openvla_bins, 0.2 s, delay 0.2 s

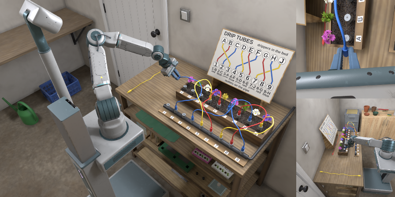R 184 -134 1555, 58 57 59, -53 81 -25, 12. Base. Camera 1149, -9 -73 -68

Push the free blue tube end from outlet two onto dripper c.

156 140 116 93 131 93 1 128 128 128
